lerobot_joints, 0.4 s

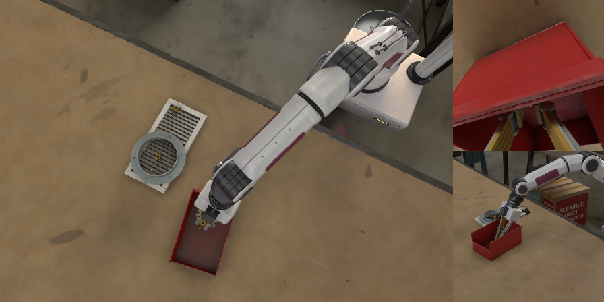R joints 20 49 60 1 46 -18, 739 -262 32, 38 -13 -91, 8 99 -10, 15. Camera 751 -194 985, -23 -11 -97, -45 89 1
{"j1.pos": 20.3, "j2.pos": 49.5, "j3.pos": 60.2, "j4.pos": 1.2, "j5.pos": 46.5, "j6.pos": -17.7, "grip.pos": 10}

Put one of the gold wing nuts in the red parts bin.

{"j1.pos": 20.2, "j2.pos": 49.6, "j3.pos": 60.5, "j4.pos": 1.0, "j5.pos": 45.9, "j6.pos": -17.6, "grip.pos": 20}
